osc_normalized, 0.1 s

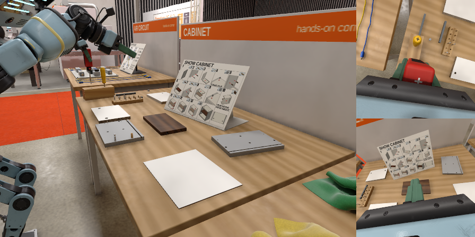R 593 -389 1082, 86 7 -50, 9 -100 0, 0. L 542 322 1009, 36 1 -93, 5 -100 0, 42. Base. Camera 322 -1229 1139, 46 83 -33, 88 -48 1

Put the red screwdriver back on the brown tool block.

[0.000, 0.000, 0.000, 0.000, 0.000, 0.000, 0.99, -0.002, 0.001, -0.046, 0.000, 0.000, 0.000, 0.42, 0.000, 0.000, 0.000]
